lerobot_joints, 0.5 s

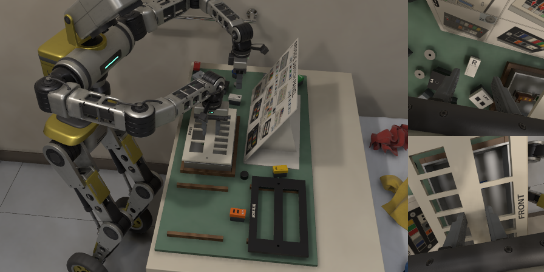R joints 90 0 -94 75 91 -87 -36, 442 70 111, -1 0 -100, -94 -35 1, 32. L joints 103 71 -106 104 -87 86 52, 419 361 129, 0 0 -100, 34 -94 0, 55. Torso joints 403. Base. Camera 1015 -1145 1311, -33 66 -67, 89 45 1
{"right_j1.pos": 90.2, "right_j2.pos": -0.2, "right_j3.pos": -93.5, "right_j4.pos": 74.6, "right_j5.pos": 91.4, "right_j6.pos": -87.0, "right_j7.pos": -35.9, "right_grip.pos": 29, "left_j1.pos": 103.3, "left_j2.pos": 70.6, "left_j3.pos": -105.9, "left_j4.pos": 103.5, "left_j5.pos": -86.7, "left_j6.pos": 85.9, "left_j7.pos": 52.3, "left_grip.pos": 50, "t1.pos": 402.6, "forward.pos": 0.0, "left.pos": 0.0, "turn_left.pos": 0.0}

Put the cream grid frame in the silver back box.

{"right_j1.pos": 88.6, "right_j2.pos": -7.2, "right_j3.pos": -93.6, "right_j4.pos": 69.4, "right_j5.pos": 90.1, "right_j6.pos": -86.5, "right_j7.pos": -33.9, "right_grip.pos": 0, "left_j1.pos": 103.3, "left_j2.pos": 70.6, "left_j3.pos": -105.8, "left_j4.pos": 103.6, "left_j5.pos": -86.7, "left_j6.pos": 85.8, "left_j7.pos": 52.3, "left_grip.pos": 50, "t1.pos": 402.7, "forward.pos": -0.1, "left.pos": -0.1, "turn_left.pos": 0.0}
